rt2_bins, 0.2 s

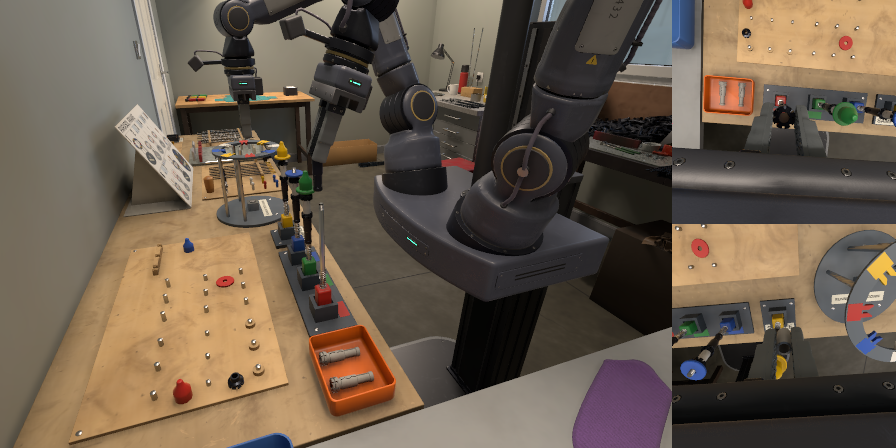R 450 -252 1047, 0 0 -100, 0 -100 0, 14. L 380 94 1082, 34 0 -94, -1 -100 0, 21. Base. Camera 531 612 1230, -29 -84 -45, -94 33 0

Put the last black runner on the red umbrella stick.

0 128 128 128 128 128 128 232 126 129 120 128 128 128 218 128 128 128
